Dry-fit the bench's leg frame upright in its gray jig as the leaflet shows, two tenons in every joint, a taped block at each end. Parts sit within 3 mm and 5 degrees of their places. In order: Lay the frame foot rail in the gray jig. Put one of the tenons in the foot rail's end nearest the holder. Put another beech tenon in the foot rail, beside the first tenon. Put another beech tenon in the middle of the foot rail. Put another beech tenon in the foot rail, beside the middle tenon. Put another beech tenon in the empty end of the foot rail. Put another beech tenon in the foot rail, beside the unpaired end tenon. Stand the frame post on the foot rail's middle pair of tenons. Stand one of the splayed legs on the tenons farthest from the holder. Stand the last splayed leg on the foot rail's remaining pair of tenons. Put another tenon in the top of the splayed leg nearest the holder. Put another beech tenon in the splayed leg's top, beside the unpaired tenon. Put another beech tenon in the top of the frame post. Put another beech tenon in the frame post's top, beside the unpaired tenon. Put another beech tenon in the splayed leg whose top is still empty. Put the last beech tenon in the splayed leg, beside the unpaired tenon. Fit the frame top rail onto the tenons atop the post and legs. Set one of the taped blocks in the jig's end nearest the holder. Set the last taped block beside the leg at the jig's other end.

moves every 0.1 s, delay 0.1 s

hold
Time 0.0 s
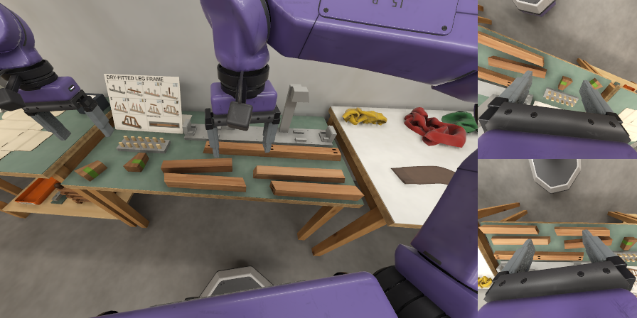C549 R501560309500600500401500487094e581518288 L403567328500600500401500486094e382532250 E493549

R500502499499500499500 L502500499499499500500
R500505498498500498500 L505499497496497500500
R500507498498500497500 L506499497496497500500
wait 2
L501500499499499500500
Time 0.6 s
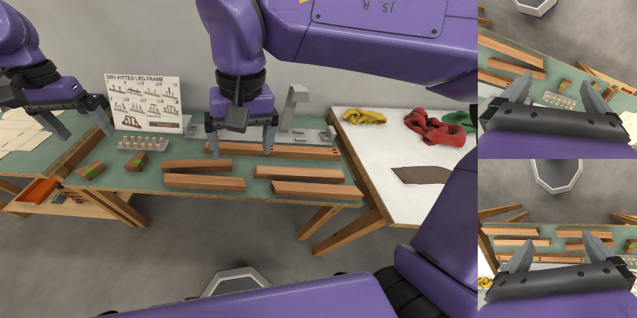C549 R501561309502600499401502487094e580518288 L404566328500600497401500484094e383530250 E493549

hold
hold
hold
E509501
E532502
E565505
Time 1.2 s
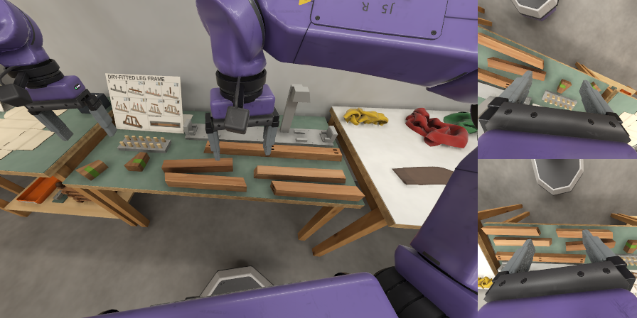C549 R502562309503600499401502488094e581518287 L406566329500600496401499485094e384530252 E493550

E599507
E626510
E642511
E643511
E631510
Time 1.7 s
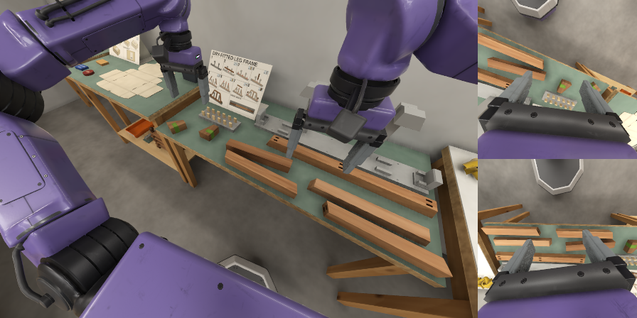C552 R543561296501600497410502543094e598517236 L473566364498600496408499540094e413529311 E526552

E605508
E569505
hold
hold
hold
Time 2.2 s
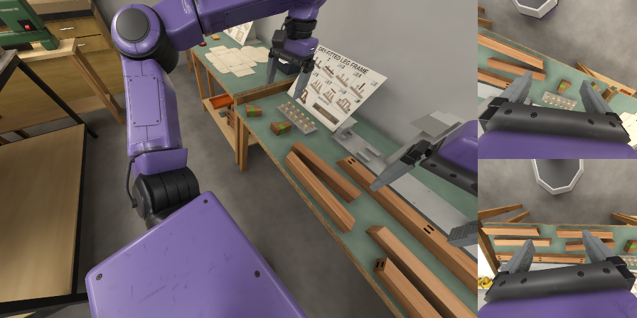C554 R566560272500600497437502578094e589517193 L533565364497600498435499576094e456529342 E551554

hold
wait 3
R500497500 L500497500
R500492500e500492500 L500492500e499493500
R500484500e500484500 L500484500e499485501
R500476500e500476500 L500475500e499476500
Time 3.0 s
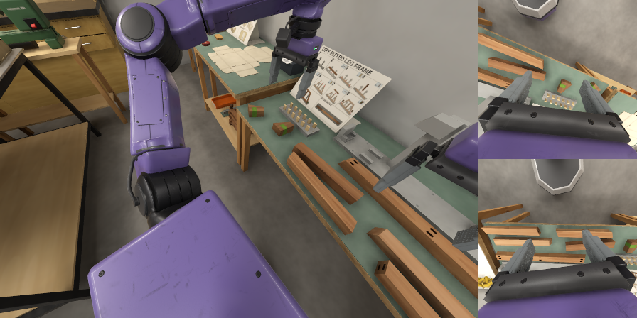C554 R566560271500600497438502578094e589517193 L534565363497600498435499576094e457529342 E552554

R500468500e499471500 L499468500e500471499
R500465500e498469500 L499464500e501468498
R500466500e498469500 L500466500e501468498
R499469500e499470500 L500469500e500470499
R500471500e500471500 L500471500e500471500
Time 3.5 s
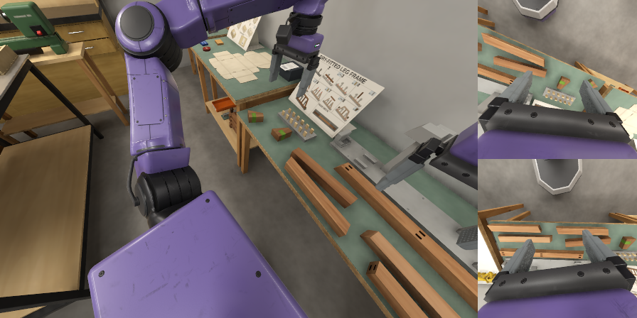C554 R567558271500600497438502578094e588517193 L534563363496600498435499576094e457529342 E552554

R500472500e500471500 L500472500e499472500
R500472500e501472500 L500472500e499472500
R500472500e501472500 L500472500e499472500
R500471500e500471500 L500471500e500471500
R500471500e500471500 L500471500e500471500
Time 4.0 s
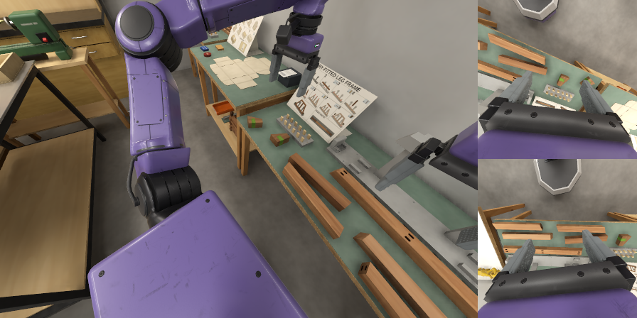C554 R566558271500600497438502578094e588517193 L534563363497600498435499576094e457529342 E552554

R500473500e501471500 L500473500e499472501
R500478500e503473500 L500478499e498475502
R500486499e503481500 L500485499e498483502
Le499491501
R500497500
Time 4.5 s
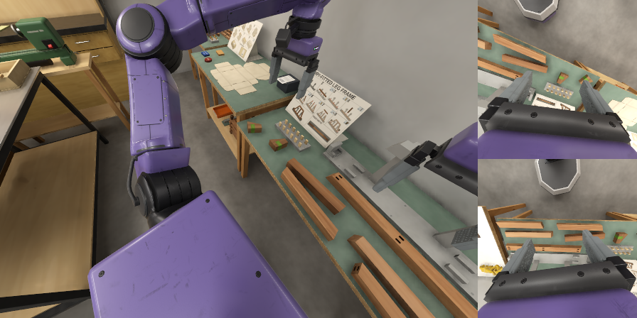C554 R566560271500600497438502579094e589517193 L534565363497600498435500576094e457529342 E552554

hold
hold
hold
hold
L500500500 B503500495
B509500485
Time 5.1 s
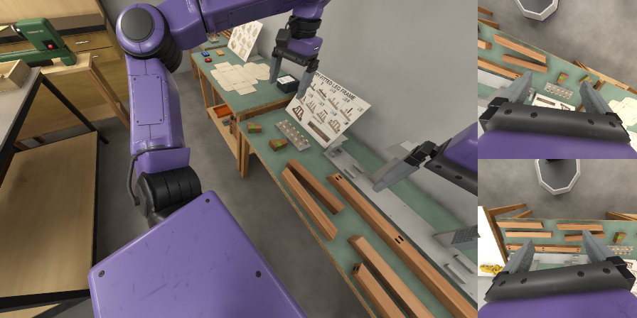C554 R566560271500600497438502579094e589517193 L534565363497600498435499576094e457529342 E552554

B517500470
R504501500 L504501501 B525499456
L506501501 B532498444
B538498435
L504500499 B542497429
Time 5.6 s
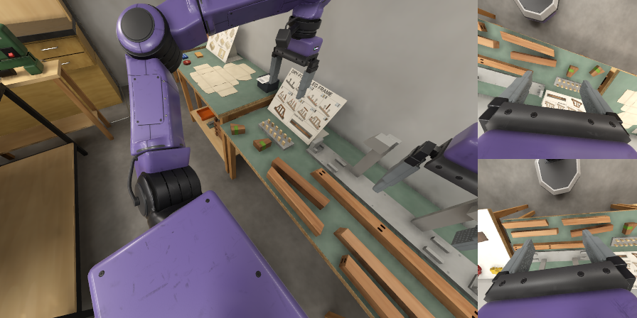C554 R567560271500600497438503579094e590517193 L534565363497600498435500576094e458529342 E552554

B544497424
B545497423
B544497425
R501500499500501500500 B542497428
R500500498 B538498436
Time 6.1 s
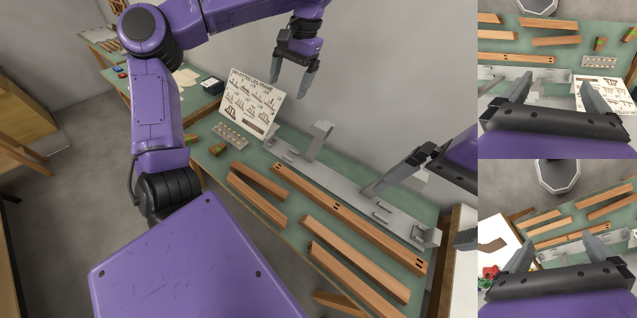C554 R567560271500600497438503579094e589517192 L534565363496600498435500576094e458529342 E552554

R499499498 B532498447
B525499457
B517499471
L496498499 B508499486
R496499500500499500500 L495499499 B502499490
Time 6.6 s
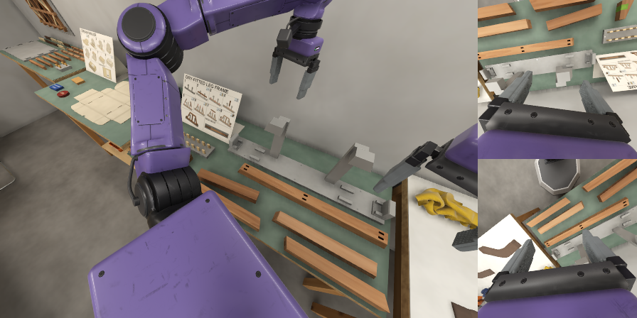C554 R566560271500600497439502579094e588517192 L534565363496600498435499576094e457528342 E552554

B500499481
L498499499 B500499464
R503500499500500500500 B500499448
R505501498 B500499436
L504500498 B500499429
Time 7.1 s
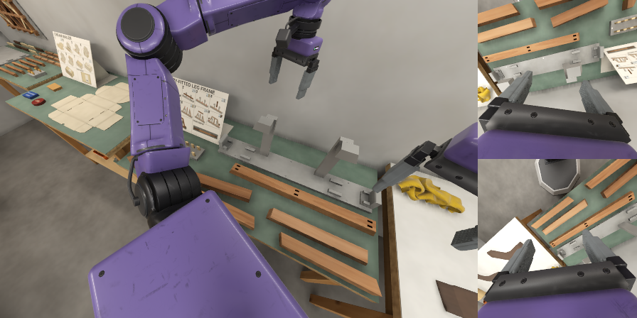C554 R567560271500600497438503579094e590517192 L534565363497600498435500576094e458529342 E552554

B500499429
B499499433
B499499442
B500499454
L499500501 B500499471
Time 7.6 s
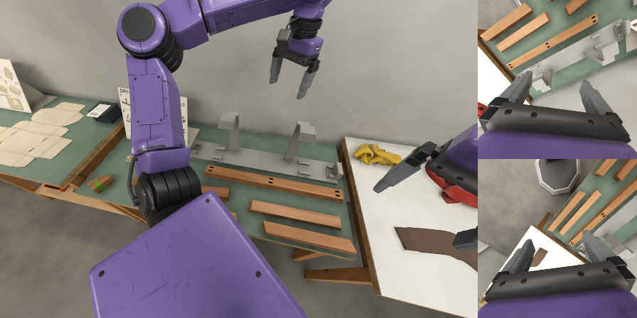C554 R567560271500600497438502579094e589517193 L534565363496600498435499576094e458528342 E552554

hold
R498500502 L497500502
hold
hold
hold
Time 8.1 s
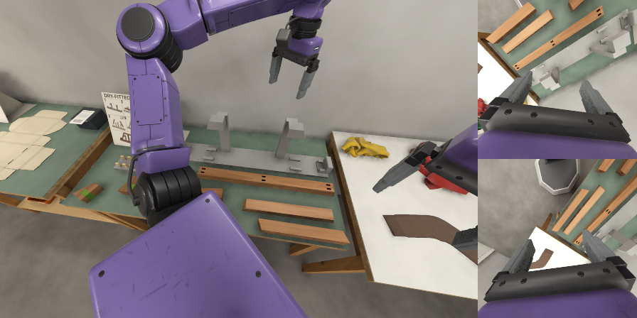C554 R566560271500600497438503579094e589517193 L534565363497600498435500576094e457529342 E552554

hold
R499512498494501500500 L501499488497494506500
R495525497488502501500 L500499476493486514500
R493546493479504501500 L501501460491473525500
R495562488473507501500 L504505449492463533490e556460460
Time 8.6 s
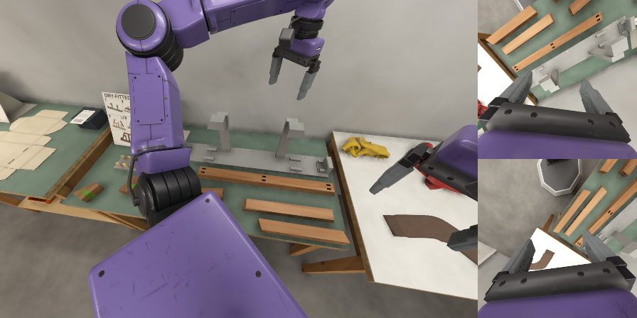C554 R566563271500600492439506579094e589517195 L534565361492600495432498573094e460526341 E552554

R501573481470512500500 L508513445498454537500e563464454
R506578475471516498500 L509524448506449538493e564473453
R512578468475520496500 L508540456514446534500e557484460
R517575463480523494500 L506555465521444529494e548493468
R523569458486527493500 L504570477525445521500e535499479
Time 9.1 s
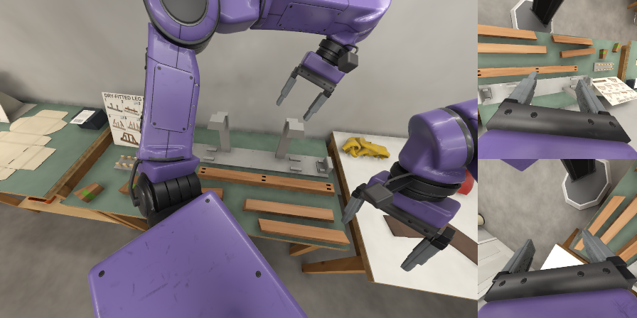C554 R566589264496590457452536580094e591523208 L536571342457587477411462525077e481514325 E552554

R527562455491529492500 L502582487528447513500e527502487
R528553454496530492500 L500589498528450505500e519504493
R528545455500529492500 L497592505528454499500e515505497
R527537457503528493500 L495593511526458494500e513507500
R527531460505528494500 L493592514524462491500e513509503
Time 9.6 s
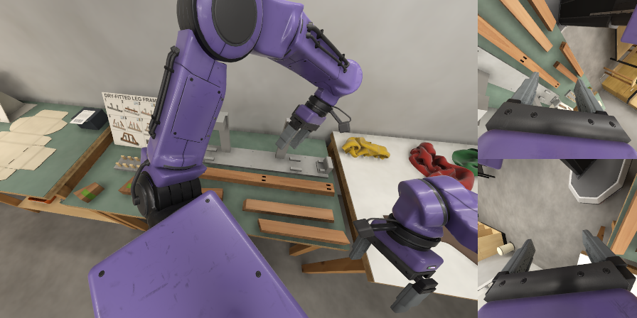C554 R576613247486585449488549586094e602533200 L537602336457587475430450449071e493514319 E552554

R526526462506528495500 L492592517522465488500e514512506
R525523464507527496500 L491591519520467486500
R523520465508526497500 L491591521519470484500
R522517467508525498500 L490589521517472483500
R519513471508523499500 L489585520515476483500
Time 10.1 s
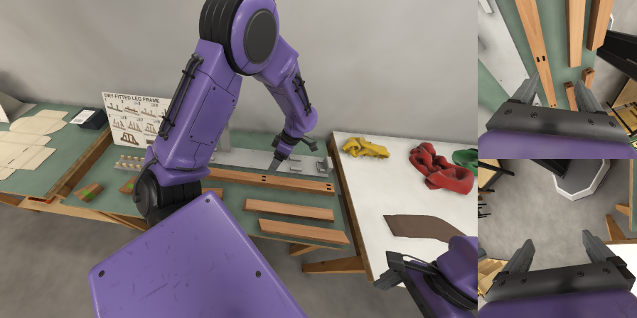C554 R587624232475590464524542588094e606541176 L534638342479597486461478410071e500520322 E552554

R516510476507520500500 L490579518513480485500
R511506483505515500500 L492566514510486488500
R507503489503509500500 L495552509
R504501495501505500500 L498533505
L499517502502499497500
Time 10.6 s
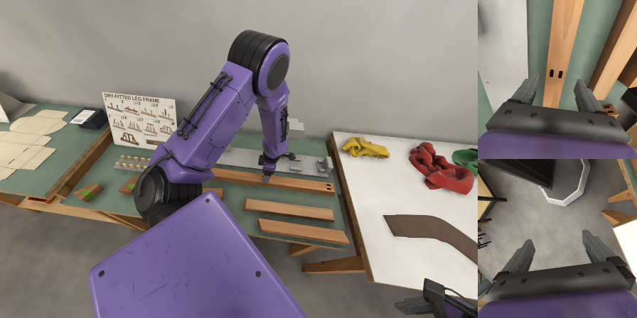C554 R593628223468593480546534582094e603550155 L531667349498600498484498401071e508534329 E552554

hold
hold
L500501499500500500500
hold
hold
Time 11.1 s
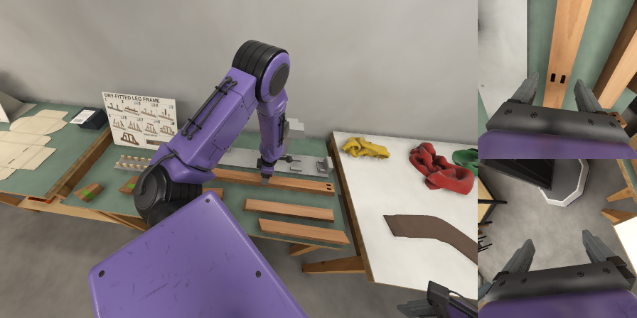C554 R593628223468593480548534581094e603551154 L531671349500600500485500401071e510537330 E552554

L500500500
hold
hold
L500509499
L500519499
L500528499
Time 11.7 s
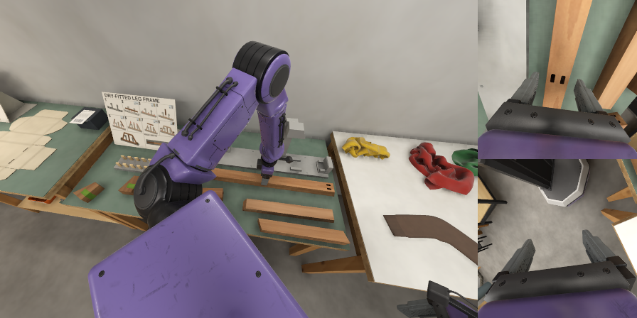C554 R593628223468593480548534581094e603551155 L531672349500600500485500401071e510537331 E552554

R500500500 L500529500
L500522500
L500513500500500500460
L500505500500500500460
L500501500500500500460
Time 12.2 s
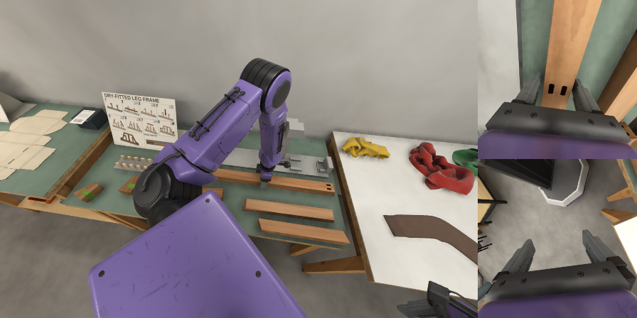C554 R593628223468593480548534581094e603551154 L531681349500600500485499401049e513545333 E552554

L499502500500500500460
L500500500499500500490
L500488500500500500490
L499475501500500500490e488478498
L495458505500501500500e479464497
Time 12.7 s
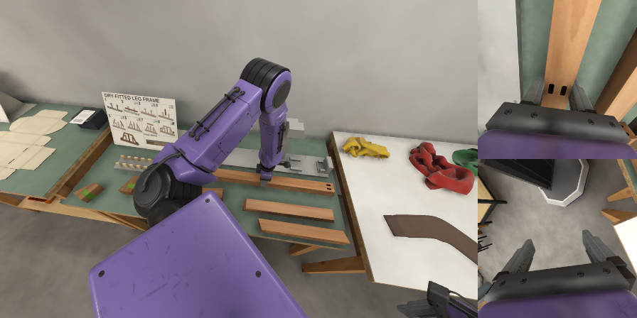C554 R593628223468593480548534581094e603550154 L530680348500600499485499401047e513545332 E552554

L489449512e470458499
L477451530499502499500e459466510
L467462549e452480521
L465477565
L469491570500498500500
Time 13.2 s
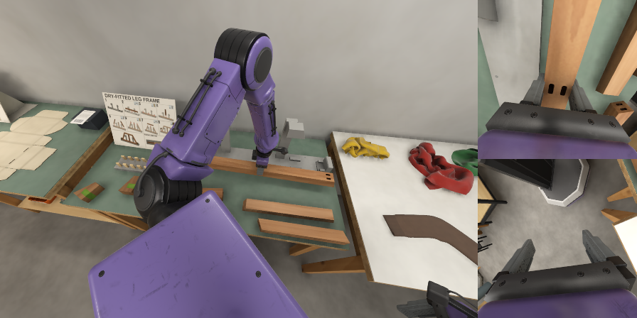C554 R593628223468593480548534581094e603551155 L524664359500600499483499402047e501533334 E552554

L479504561501497500500
L488512548
L496516534
L500515524
L502510515
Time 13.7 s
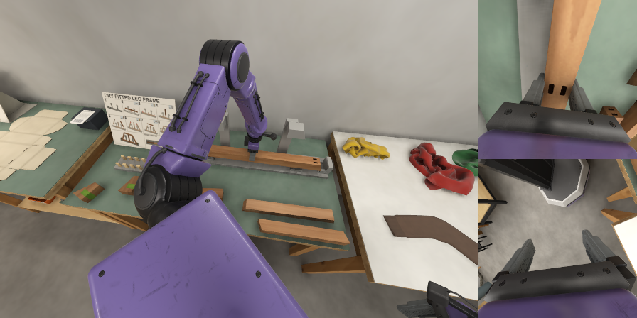C554 R593628223468593480548534581094e603551154 L517668379500600499485499401047e492540344 E552554

hold
hold
hold
hold
hold
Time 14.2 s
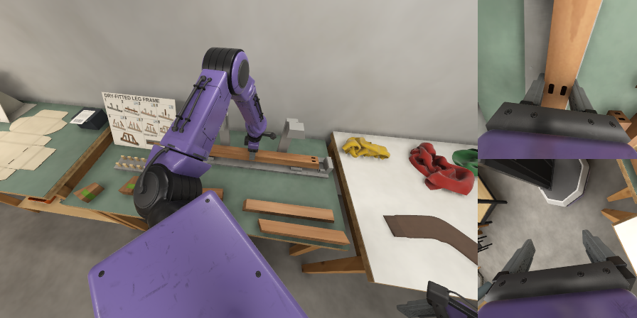C554 R593628223468593480548534581094e603551154 L517670382500600499485499401047e492544346 E552554

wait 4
L500496498
hold
hold
L500496499
hold
hold
L500497500500499500500
L501499502
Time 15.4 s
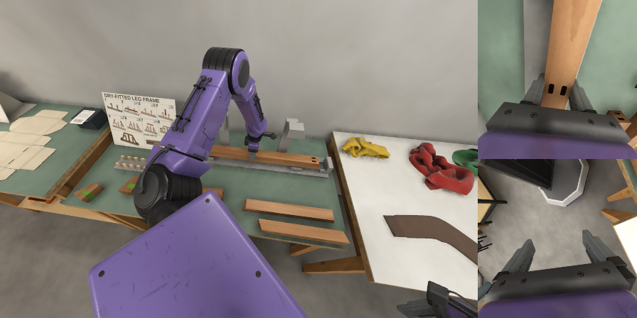C554 R593628223468593480548534581094e603551154 L517670382500600499485499401047e492544345 E552554

L501501502
L501503502
L500504501
L500504500
L500504499
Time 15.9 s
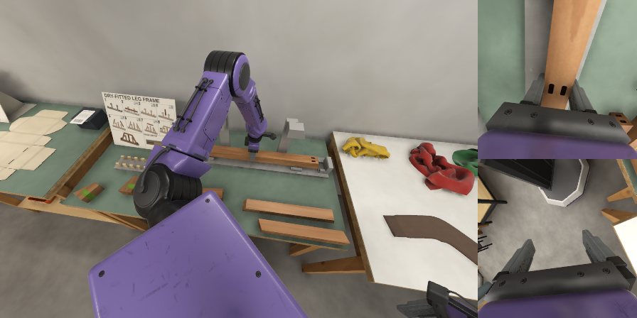C554 R593628223468593480548534581094e603551154 L518672383500600499486499401047e492546346 E552554

L500504499
L499504499
L499504499
L500504499
L500504499
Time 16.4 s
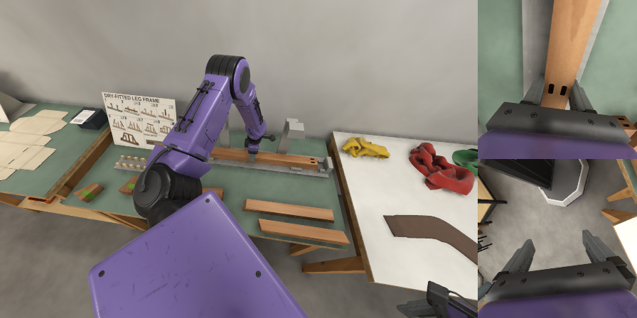C554 R593628223468593480548534581094e603551154 L518675383501600499486499401047e493548347 E552554

L500503499
hold
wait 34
L500501500
L499500500
L499499500
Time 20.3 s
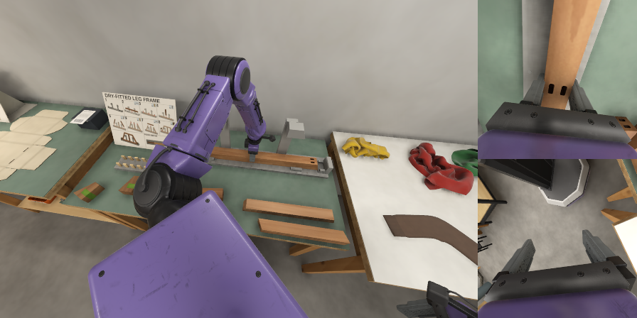C554 R593628223468593480548534581094e603551155 L518676383501600500486500401047e493549348 E552554

hold
L499500500
L499501499500500501500
L500499499
L500499499
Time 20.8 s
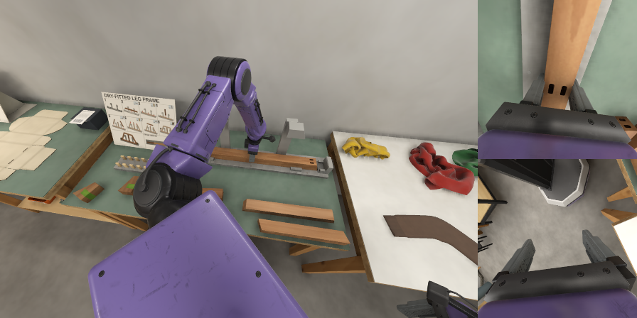C554 R593628223468593480548534581094e603551154 L517676383499600499486499401047e493549347 E552554

hold
hold
L500497500500500500500 B500500500
hold
hold
